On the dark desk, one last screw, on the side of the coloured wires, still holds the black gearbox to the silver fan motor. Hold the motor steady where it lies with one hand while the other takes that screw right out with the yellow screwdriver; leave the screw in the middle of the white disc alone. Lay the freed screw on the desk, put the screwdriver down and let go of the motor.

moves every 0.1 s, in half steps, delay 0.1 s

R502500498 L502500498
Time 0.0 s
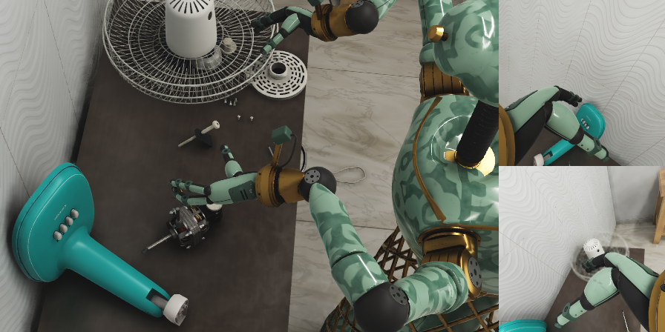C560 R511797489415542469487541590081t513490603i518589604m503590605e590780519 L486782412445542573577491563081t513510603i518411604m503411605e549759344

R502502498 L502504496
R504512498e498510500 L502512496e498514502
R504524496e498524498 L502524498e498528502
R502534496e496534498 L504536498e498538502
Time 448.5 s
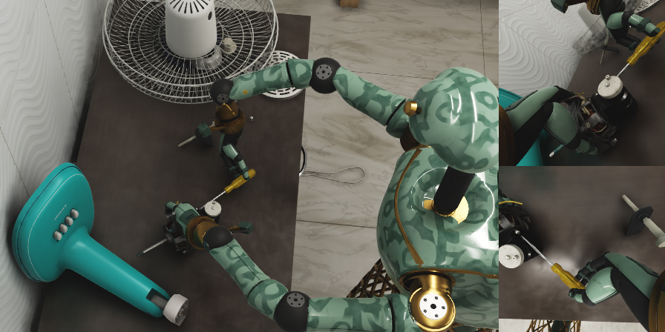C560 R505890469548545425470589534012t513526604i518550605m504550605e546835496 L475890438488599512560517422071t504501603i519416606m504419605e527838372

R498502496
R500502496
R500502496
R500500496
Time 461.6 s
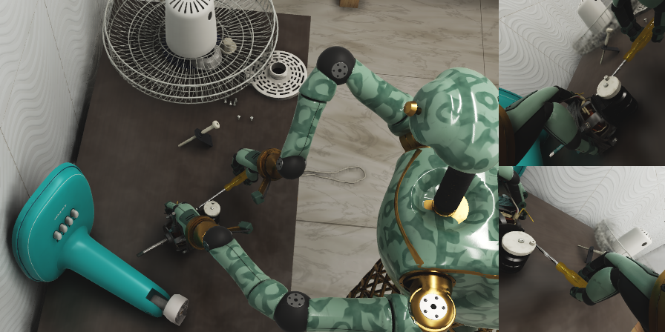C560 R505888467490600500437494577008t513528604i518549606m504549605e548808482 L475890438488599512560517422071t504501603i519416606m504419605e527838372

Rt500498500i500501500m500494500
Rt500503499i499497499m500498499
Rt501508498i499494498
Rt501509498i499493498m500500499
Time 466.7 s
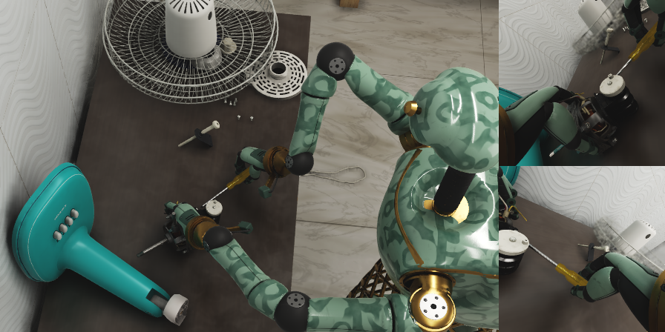C560 R506892469480598493437492578002t512531605i517546605m504545605e548811487 L475890438488599512560517422071t504501603i519416606m504419605e527838372

L504504496504500500500
L504504496504498500500
L504504496
hold
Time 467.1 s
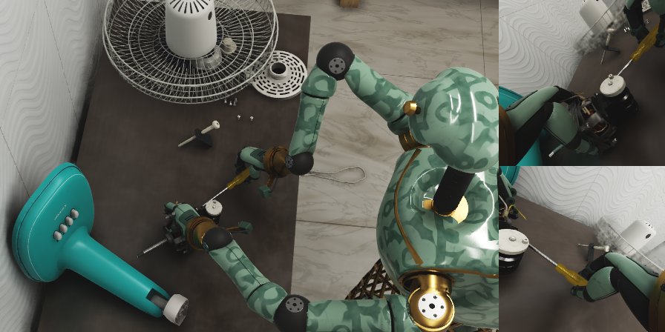C560 R506892469480598493437493578002t512531605i517546605m504545605e548811487 L475890438489599513561517423071t504501603i519416606m504419605e527840371

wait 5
L504502496
L504500496
hold
L504498496502500498500
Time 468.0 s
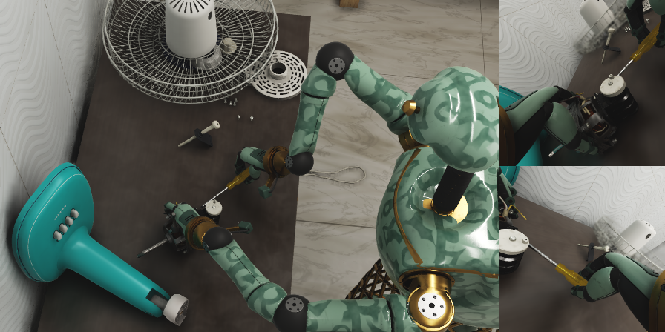C560 R506892469480598493437493578002t512531605i517546605m504545605e548811487 L475889438489599513561517423071t504501604i519416606m504419605e527840371

hold
hold
L506498496
hold
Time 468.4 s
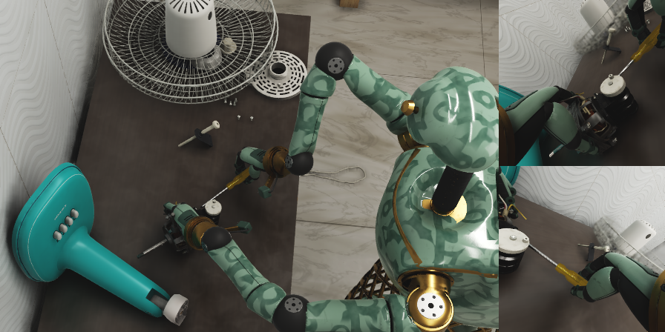C560 R506892469480598493437492578002t512531605i517546605m504545605e548811487 L475889437490599513561517423071t504501604i519416606m504419605e527840371

hold
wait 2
R502500498494500496500
R502500500486502490500e511506524 L506502496502500502500
R502500502480502485500 L506504498
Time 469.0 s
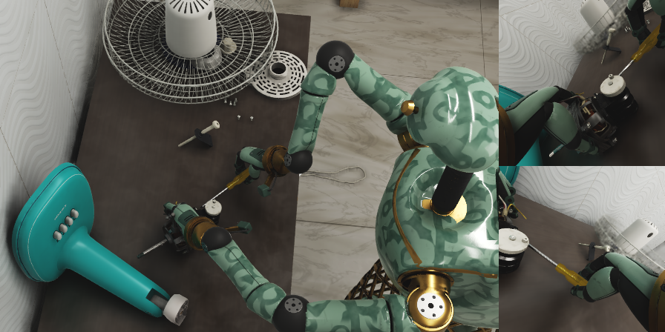C560 R506892469482598490437497578002t512531605i517546605m504545605e549811487 L475889437489599513561517423071t504501604i519416606m504419605e527840370

R502500502477500483500 L506506498500500502500
R502500502475502481500 L506506498500500502500
R502502502473502479500 L506508498500502504500
R502500500473500481500 L506510498500502504500
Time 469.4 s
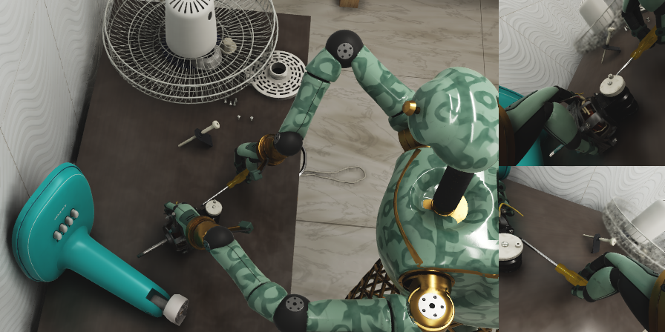C560 R507892470496596472440519577002t512531605i517546605m504545605e553811494 L475890438487598512561517423071t504501604i519416606m504419605e527839371

R502500500473502481500
R502500500473502481500 L506512498500500502500
R502500500473500481500
R502502498473500479500
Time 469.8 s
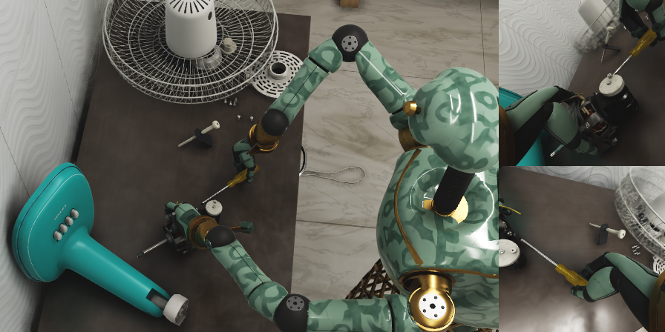C560 R507892469509587452445544571002t512531605i517546605m504545605e556814500 L475890438486598511561518423071t504500603i519416606m504419605e527839371

R502502496473502479500
R502502496473502481500
R504502496473500481500
R504502496473500479500
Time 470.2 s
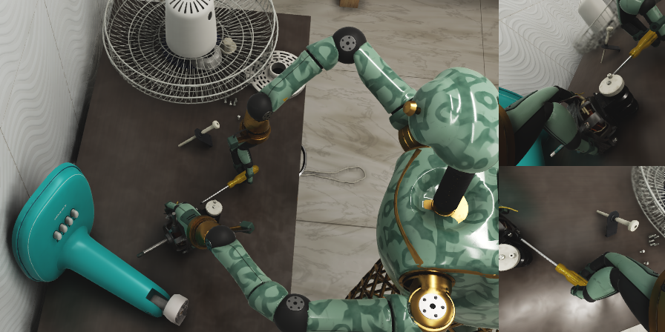C560 R508892469521573435454566560002t512531604i517546605m504545605e557821504 L475890438486598511561518423071t503500603i519416606m504419605e527839371

R502502494473500479500
R502502494473502481500
R504502494475502481500
R504500494479500483500
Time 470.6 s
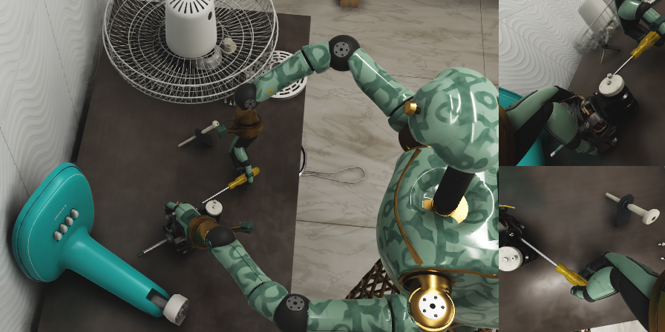C560 R508892467530554421467583544002t512531604i517546605m504545605e555828505 L475890438486598511561518423071t503500603i519416606m504419605e527839371

R502500494482500487500
R502500496488500494500
R502500498496500498500
hold
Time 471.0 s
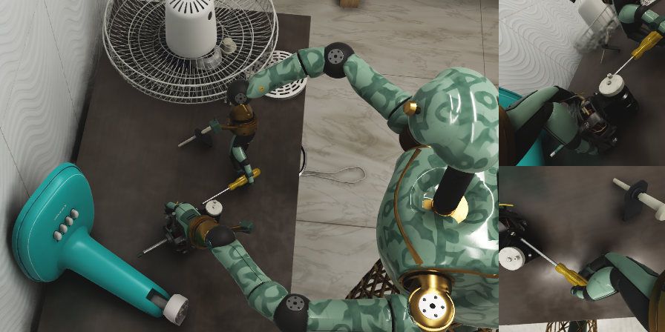C560 R508891467534542416473590534002t512531604i517546605m504545605e553833504 L475890438486598511561518423071t503500603i519416606m504419605e527839371

hold
hold
R500498496502500498500
R498496494504498496500
R498496492504498496500
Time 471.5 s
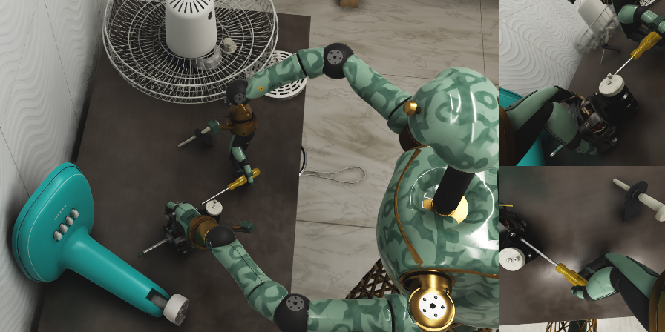C560 R508891466534542416474590535002t512531604i517546605m504545605e553833503 L475890438486598511561518423071t503500603i519416606m504419605e527839371

R498496494502498496500
R498496494502498498500
R498498494
hold
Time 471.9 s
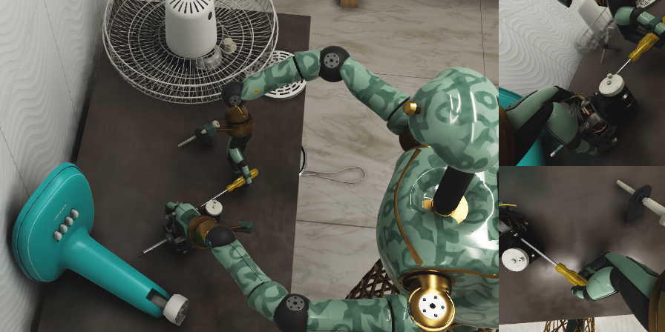C560 R507890465537543417476590536002t512531604i517546605m504545605e551832501 L475890438486598511561518423071t503500603i519416606m504419605e527839371

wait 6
R502498496
hold
hold
hold
hold
R500500500
R498500498
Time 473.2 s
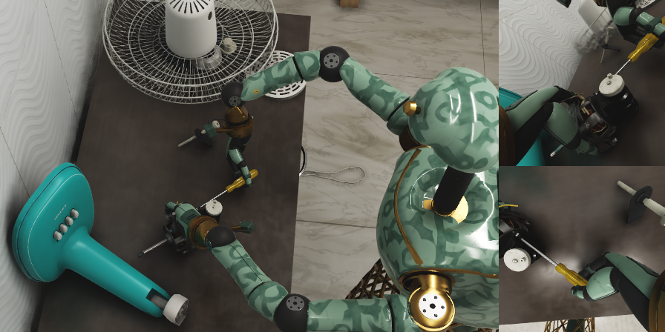C560 R507890465537543417476590536002t512531604i517546605m504545605e550832501 L475890438486598511561518423071t503500603i519416606m504419605e527839371

R498500496
R498500496
R498500496
hold
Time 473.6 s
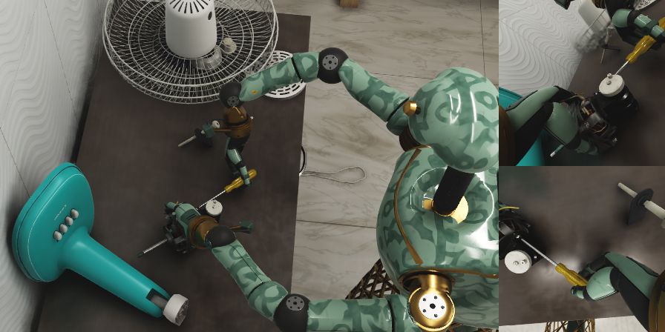C560 R506890465537543417476590536002t512531604i517546605m504545605e550833500 L475890438486598511561518423071t503500603i519416606m504419605e527839371

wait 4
Rt501507498i500494498m500499499
hold
R500498496t501508498i500493498
R500498496502500500500m500499500
R500498496510500506500
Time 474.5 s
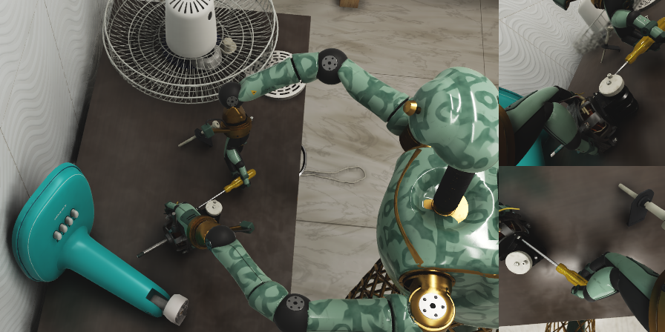C560 R506890465536543417476590536001t511532604i518546606m504544604e549833500 L475890438486598511561518423071t503501603i519416606m504419605e527839371

R502500496520500513500
R502498496529500521500
R502496496535500527500
R502496494541500531500
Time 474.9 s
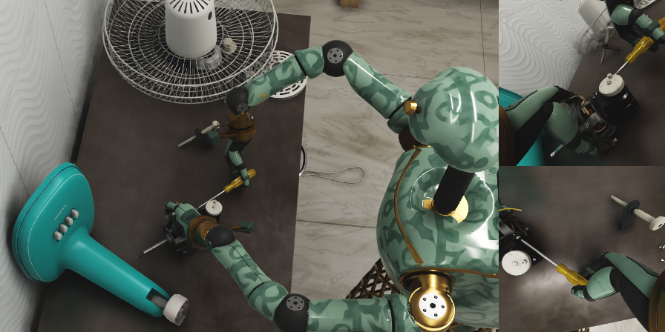C560 R506891465530560426466579551000t511532604i518546606m504544604e551828501 L475890438486598511561518423071t503500603i519416606m504419605e527839371

R502498494545500533500
R502498496547498536500
R502496496549498536500
R502498494551500536500
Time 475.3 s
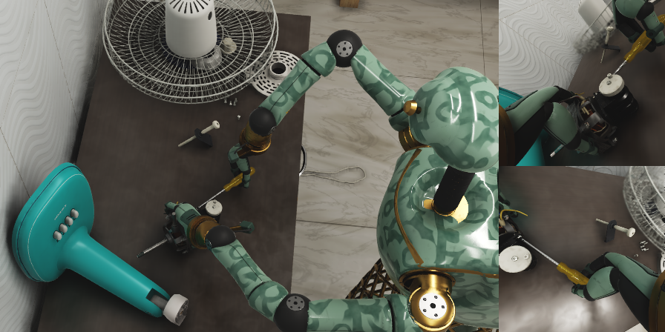C560 R505891466511587452449547572000t512534604i518545605m504544604e553815497 L475890438486598511561518423071t503500603i519416606m504419605e527839371

R502500496549500536500t502504498
R502500496545500533500
R502500496541502529500t501504499i500494498m500499500
R502500496535500525500
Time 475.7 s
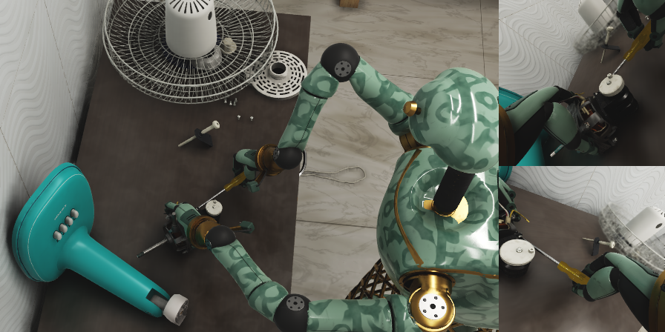C560 R505891466487598486442504582000t512535603i518543605m504544604e549806482 L475890438486598511561518423071t503500603i519416606m504419605e527839371

R502500496527500521500
R502500498516500513500t501505498
R500500498
hold
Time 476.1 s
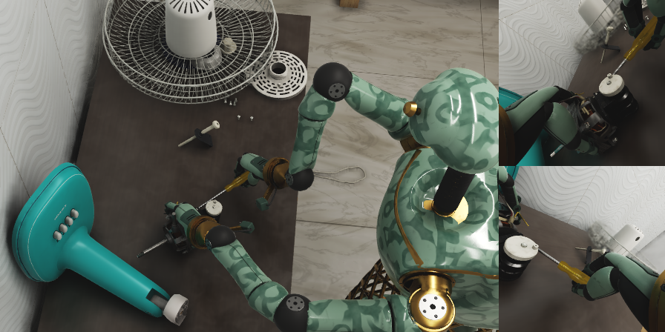C560 R505891466474597502443483581000t512535604i518543605m504543604e546808472 L475890438486598511561518423071t503500603i519416606m504419605e527839371

Rt501505499m500499500
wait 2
Ri499495498
hold
Rt501504499i499496499
Rt500501500i500499500
Rt500499500i501500500m500501500
Rt500498500i501502500m500503500
Rt500497499i500503499m500504500
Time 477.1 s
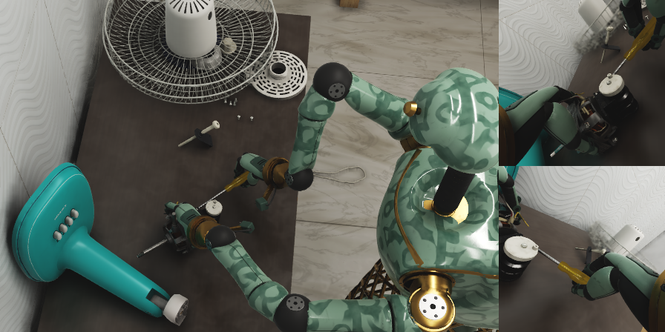C560 R505891466475597502443483581000t512533604i518544605m504543604e546808472 L475890438486598511561518423071t503500603i519416606m504419605e527839371

Rt500496500i500504500m500505500
Rt501493500i500508500m500508500
Rt501494501m500507501
Rt501495500
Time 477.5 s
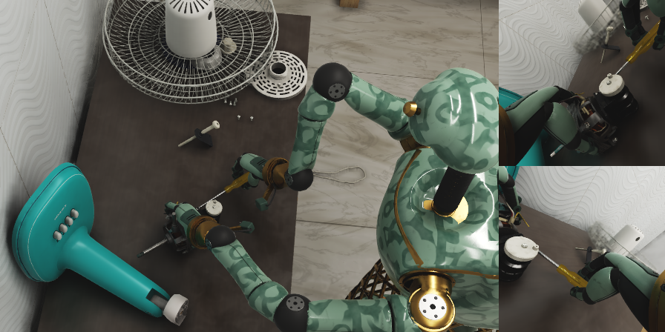C560 R505891466475597502443483581010t512528604i518550605m504550604e546808472 L475890438486598511561518423071t503500603i519416606m504419605e527839371

Ri499502500
Rm500501500
hold
Rt500501500
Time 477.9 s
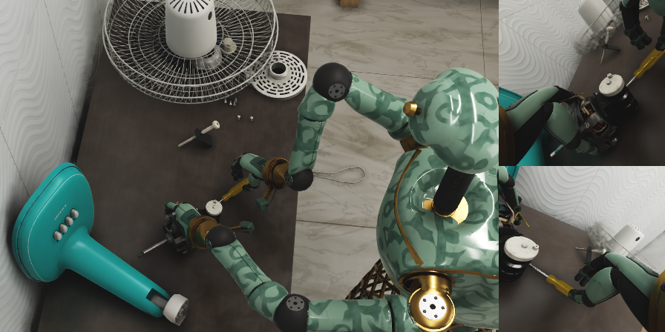C560 R505891466475597502443483581016t513524604i518553605m504553605e546808472 L475890438486598511561518423071t503500603i519416606m504419605e527839371

hold
hold
hold
R500500502500496498500t500491500i500510500m500509500
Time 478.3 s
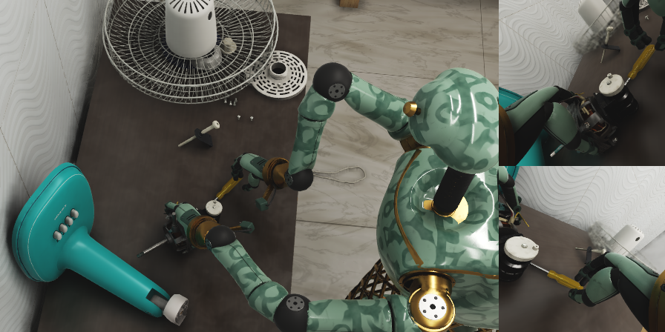C560 R505891466475597502443483581016t513525604i517553605m504553605e546808472 L475890438486598511561518423071t503500603i519416606m504419605e527839371

R498500504500492494500t500490500m500510500
R494502506500490490500
R492502506500488486500
R492502506500486486500
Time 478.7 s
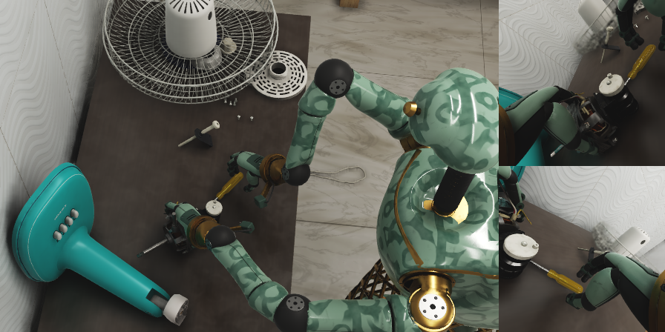C560 R504891467480598501438487577034t513516604i517563605m504563605e546807474 L475890438486598511561518423071t503500603i519416606m504419605e527839371

R492502508500486486500
R492502508498486486500
R492502508498486486500
R492504506500488486500
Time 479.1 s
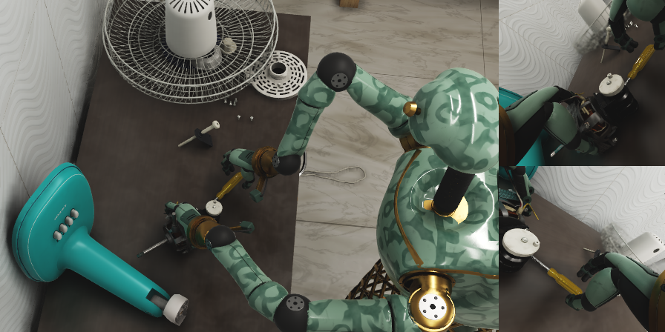C560 R502892469490599499429494571035t513515604i517563605m504563605e548806477 L475890438486598511561518423071t503500603i519416606m504419605e527839371

R494506506500490488500
R498510502500492492500
R500514500
R500516500
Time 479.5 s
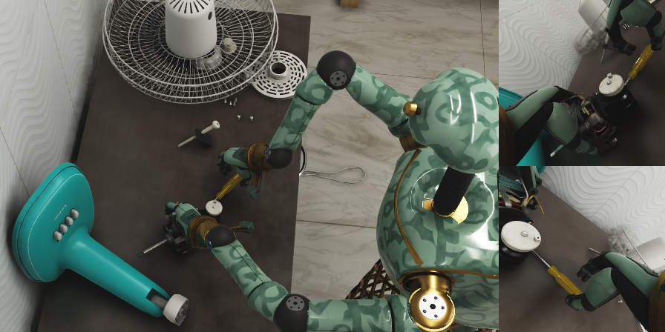C560 R501894470499600498423501564035t513515604i517563605m504563605e548807478 L475890438486598511561518423071t503500603i519416606m504419605e527839371

R500518498
R502516498
R502512498
R502508498
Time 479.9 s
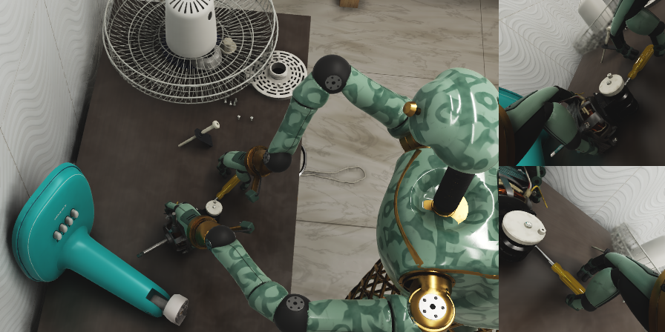C560 R501897470499600498423500564035t513515604i517563605m504563605e546810478 L475890438486598511561518423071t503501603i519416606m504419605e527839371

R502506500
R502504500
hold
hold
hold
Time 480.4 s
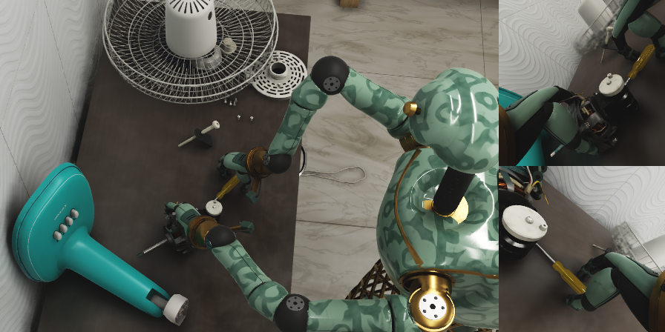C560 R501898470499600498424500564035t513515604i517563605m504563605e545811478 L475890438486598511561518423071t503500603i519416606m504419605e527839371

hold
R502502498
Rt500504500i500496500m500496500
Rt500505500m500495500
Ri500496500m500495500
Rt500504500i500496500m500495500
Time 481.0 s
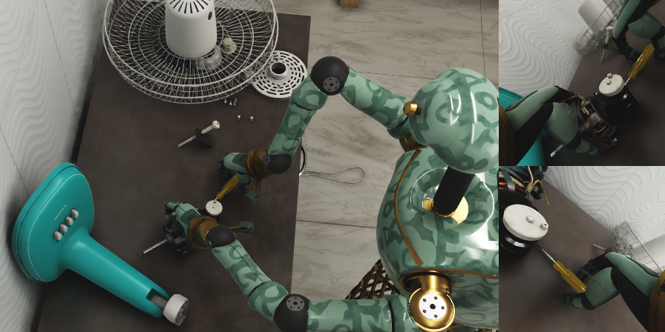C560 R501899470499600498424500564028t513519604i517560605m504560605e545811478 L475890438486598511561518423071t503500603i519416606m504419605e527839371

Ri500496500m500495500
Rt500503500i500496500m500495500
Rt500503500i500496500m500495500
Rt500503500i500496500m500495500
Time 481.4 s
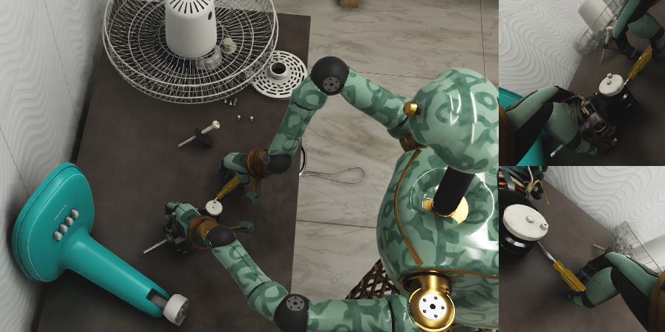C560 R501899470499600498424500564020t513522604i517555605m504554605e545811478 L475890438486598511561518423071t503501603i519416606m504419605e527839371

Rt500503500i500495500m500495500
Rt500499500i500495500m500495500
Rt500501500i500499500m500499500
Rt500507499i500498499m500499499
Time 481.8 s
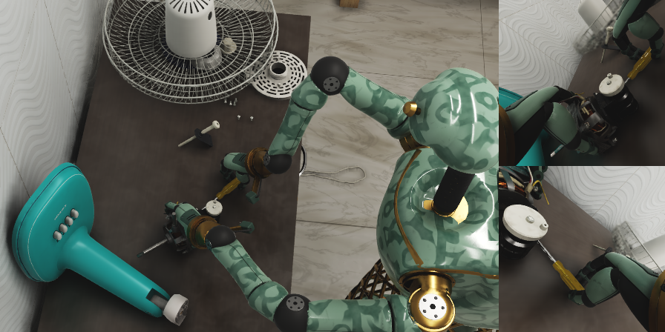C560 R501898470499600498424500564016t513522605i517551606m504549606e545811478 L475890438486598511561518423071t503500603i519416606m504419605e527839371

Rt501513497i500496498m500498498
Rt501514496i500494497m500497498
Ri500492497m500495498
hold
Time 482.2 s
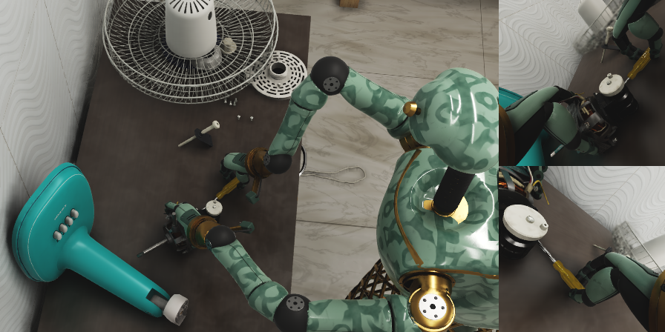C560 R501899470499600498424500564013t513525604i518551605m503550605e545811478 L475890438486598511561518423071t503501603i519416606m504419605e527839371

hold
Ri499493498
hold
hold
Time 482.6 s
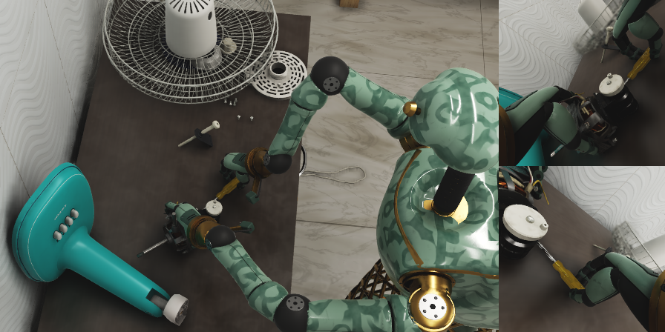C560 R501899470499600498424500564012t513525604i518550605m503549605e545811478 L475890438486598511561518423071t503500603i519416606m504419605e527839371

R502498502
R504496506
R506492512498500498500
R507490516496500496500
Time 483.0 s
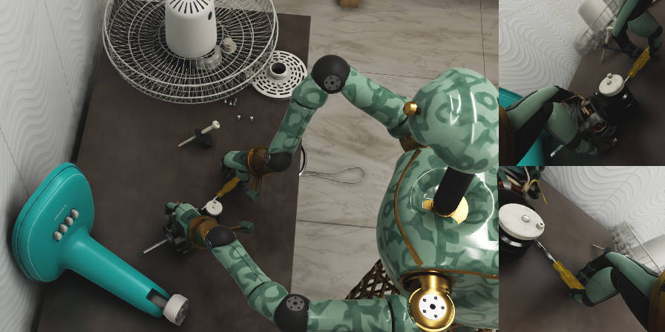C560 R501898472499600498423501564012t513525604i517551605m503549605e546810479 L475890438486598511561518423071t503500603i519416606m504419605e527839371

R509486520490502492500
R511484520486504486500
R509486516481504481500
R506488508477504479500
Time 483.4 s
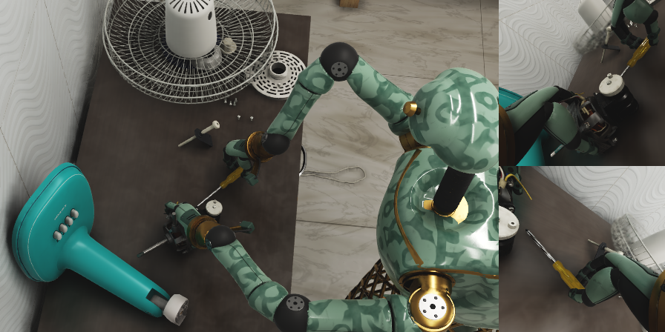C560 R503895476508599490425513565012t513525604i517551605m503549605e549808484 L475890438486598511561518423071t503500603i519416606m504419605e527839371

R506490504475504479500
R506490502473504477500
R506490502473504477500
R506492500473504477500
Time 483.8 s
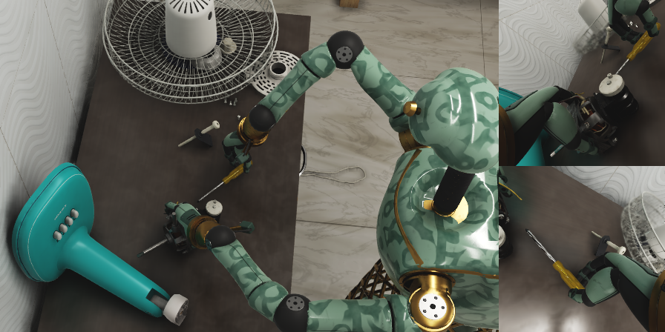C560 R504892477523592469432538563012t513525604i517551605m503549605e553810493 L475890438486598511561518423071t503501603i519416606m504419605e527839371

R506494498473504477500
R506496496473504477500
R506496496473504477500
R506498494475504477500
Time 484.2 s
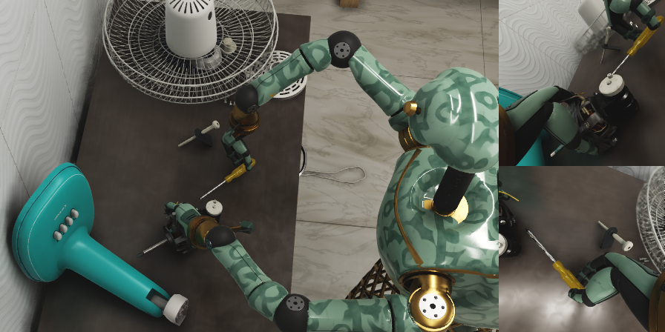C560 R506891476537578450443562554012t513525604i517551605m503549605e553817499 L475890438486598511561518423071t503501603i519416606m504419605e527839371

R504500492475504477500
R504498492473504477500
R504498492473504477500
R504500490475504479500t500512496
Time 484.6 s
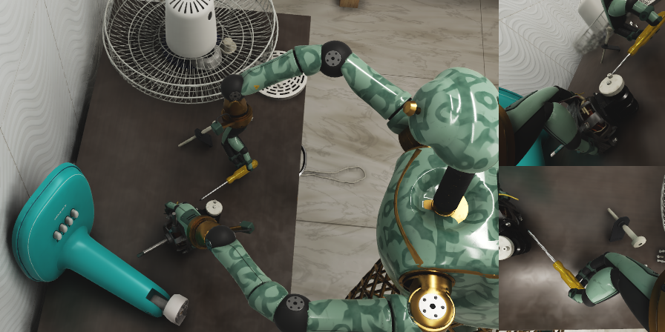C560 R507890475546561436455578543012t513525604i517551605m503549605e550825499 L475890438486598511561518423071t503501603i519416606m504419605e527839371

R504502486481504483500
R504500486486502490500
R504500490494500494500
R502500494498500498500
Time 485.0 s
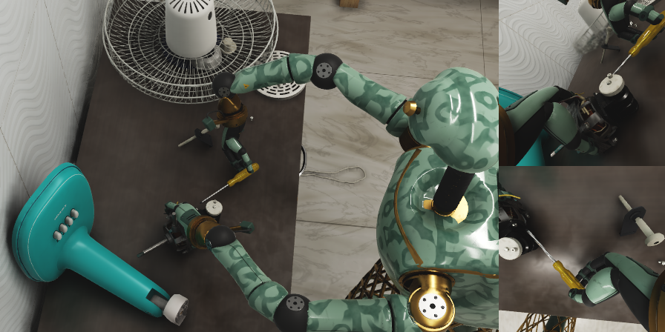C560 R507889472552544426467590530012t513525604i517551605m503549605e547832496 L475890438486598511561518423071t503501603i519416606m504419605e527839371

hold
hold
hold
R504498496508500506500
R504498494514500512500
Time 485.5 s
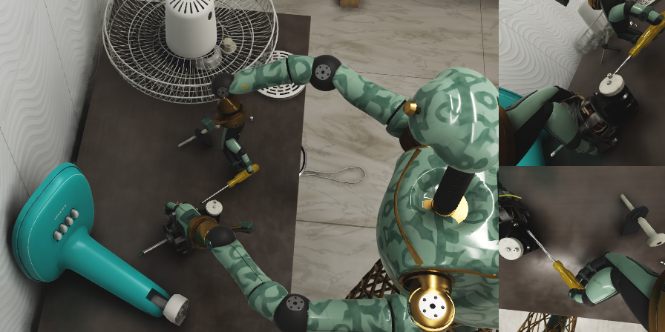C560 R507889472552543426468590529012t513525604i517551605m503549605e546833496 L475890438486598511561518423071t503501603i519416606m504419605e527839371

R502498494516500515500
R502498492517500517500
R502496490517500517500
R502496492517500517500
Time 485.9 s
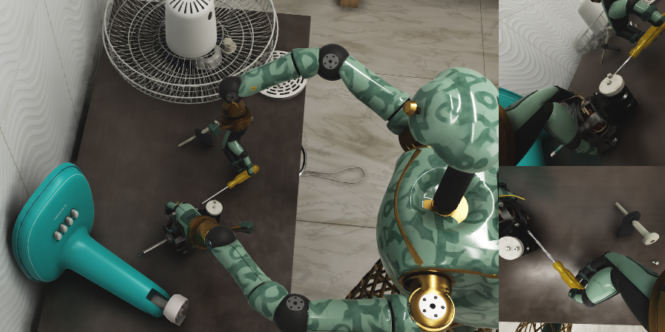C560 R507889471547556432458582539012t513525604i517551605m503549605e550826499 L475890438486598511561518423071t503501603i519416606m504419605e527839371

R502498492516500515500
R500498492514500512500
R500498492512498510500
R500498492508500506500
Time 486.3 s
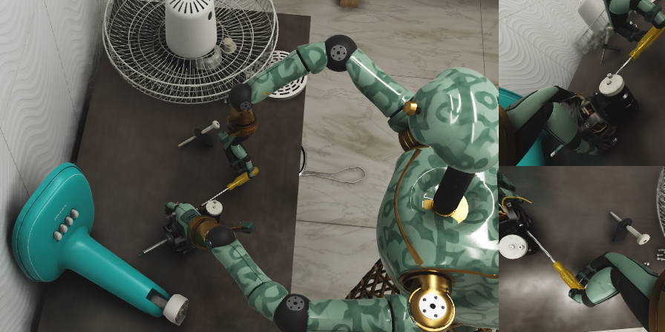C560 R507889470540569440450572549012t513525604i517551605m503549605e552821499 L475890438486598511561518423071t503501603i519416606m504419605e527839371

R500498494
hold
hold
hold
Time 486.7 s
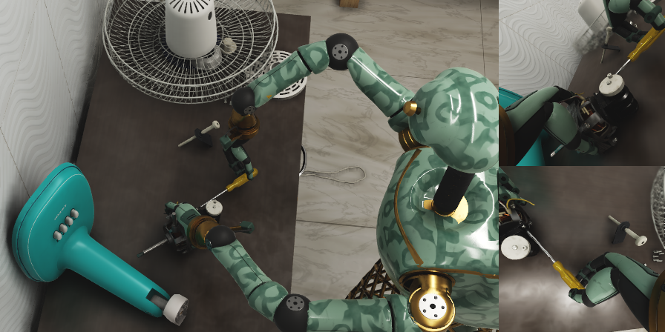C560 R507889469538572442448568551012t513525604i517551605m503549605e552819499 L475890438486598511561518423071t503501603i519416606m504419605e527839371

hold
R500500498
R498498498
R498498498
R498500496
R496500494
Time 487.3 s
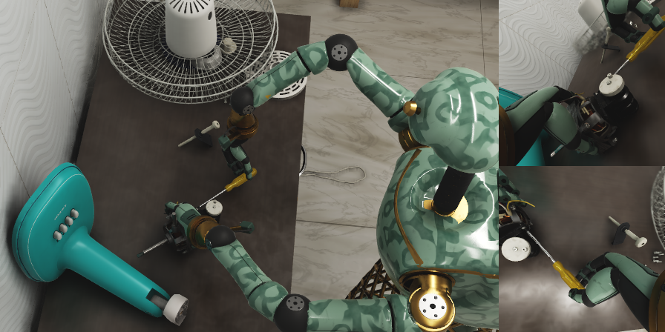C560 R506889469538572442448569551012t513525604i517551605m503549605e552819498 L475890438486598511561518423071t503501603i519416606m504419605e527839371

R496500494
R498500496500500502500
hold
hold
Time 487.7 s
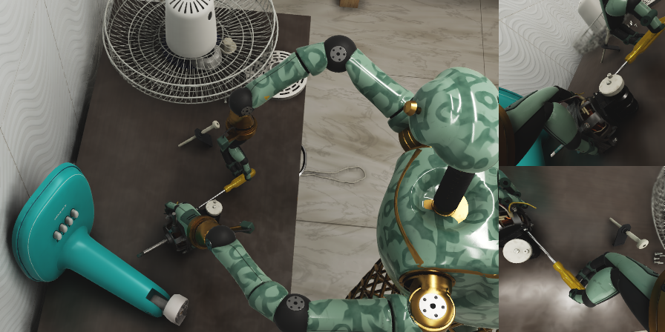C560 R505889469538572442447568551012t512525604i517551605m503549605e551820498 L475890438486598511561518423071t503501603i519416606m504419605e527839371

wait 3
R500500496500500498500
R498502496490500492500
R498502498478500485500
R498504500473500481500
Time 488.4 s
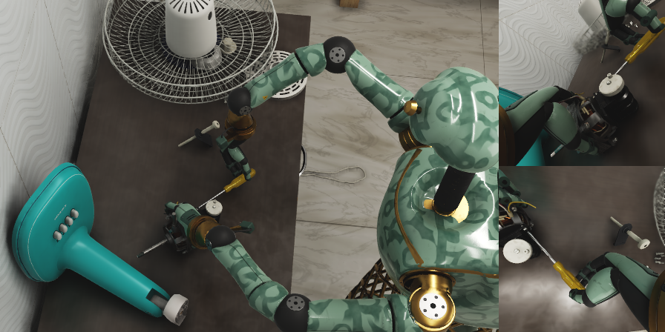C560 R505889468540569440449571549012t512525604i517550605m503549605e551821497 L475890438486598511561518423071t504501603i519416606m504419605e527839371

R498506498473500479500
R498504498471500477500
R500504496473500479500
R502502496482500487500
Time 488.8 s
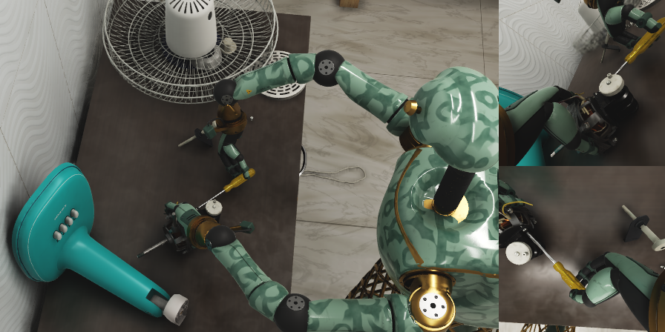C560 R505889469549548428462587532012t512525604i517550605m503549605e546831495 L475890438486598511561518423071t504501603i519416606m504419605e527839371

R502500496
hold
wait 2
R500500494
hold
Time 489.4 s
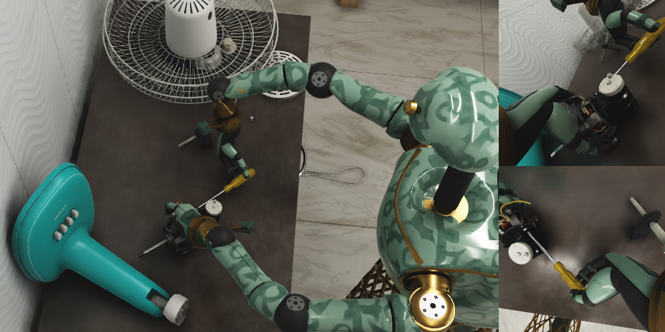C560 R505889468552540424467591526012t511525604i517550605m503549605e544835493 L475890438486598511561518423071t504501603i519416606m504419605e527839371

R498498494t503512497
Re500512500
R500498494506502506500
R500496494512502510500e511486518
